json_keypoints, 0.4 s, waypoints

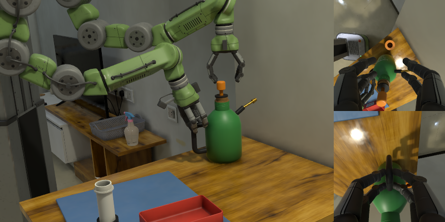R 519 12 131, 30 17 -94, -49 87 0, 10, tips 18 -13 146, 18 13 146, -18 13 146, -18 -13 146. L 608 156 255, 1 0 -100, 100 7 1, 58, tips 18 37 147, 18 -37 146, -18 -37 146, -18 37 147. Base. Camera 692 -1362 580, -19 94 -27, 98 17 -8
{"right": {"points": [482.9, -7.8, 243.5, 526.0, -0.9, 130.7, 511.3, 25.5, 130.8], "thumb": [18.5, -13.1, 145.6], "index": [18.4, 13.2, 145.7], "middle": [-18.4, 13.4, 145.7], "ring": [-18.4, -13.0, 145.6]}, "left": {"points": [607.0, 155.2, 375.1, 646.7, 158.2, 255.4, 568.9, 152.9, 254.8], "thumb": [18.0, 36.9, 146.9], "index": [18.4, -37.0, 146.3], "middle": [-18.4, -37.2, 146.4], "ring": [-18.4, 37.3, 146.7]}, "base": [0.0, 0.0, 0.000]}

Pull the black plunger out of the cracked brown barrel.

{"right": {"points": [482.7, -8.5, 243.8, 523.3, 2.9, 131.1, 513.6, 20.4, 131.1], "thumb": [18.4, 10.4, 132.8], "index": [18.4, -18.9, 126.7], "middle": [-18.4, -20.9, 125.8], "ring": [-18.4, 20.4, 125.7]}, "left": {"points": [598.4, 79.8, 422.4, 637.4, 82.7, 302.4, 559.3, 77.4, 302.5], "index": [18.4, -37.4, 146.4], "middle": [-18.4, -37.1, 146.4]}, "base": [0.0, 0.2, 0.000]}
